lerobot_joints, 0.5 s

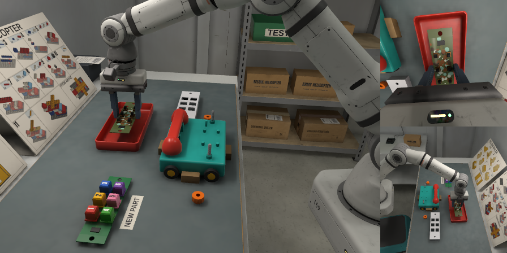R joints 26 41 74 0 66 -107, 635 -280 60, -1 1 -100, 99 -16 -1, 49. Torso joints 391. Camera 547 510 464, -9 -86 -49, -100 10 2
{"j1.pos": 26.0, "j2.pos": 40.6, "j3.pos": 73.6, "j4.pos": 0.1, "j5.pos": 66.4, "j6.pos": -106.9, "grip.pos": 45, "t1.pos": 391.4}

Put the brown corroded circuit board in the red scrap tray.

{"j1.pos": 25.9, "j2.pos": 42.2, "j3.pos": 76.0, "j4.pos": 0.2, "j5.pos": 61.9, "j6.pos": -106.8, "grip.pos": 39, "t1.pos": 391.3}
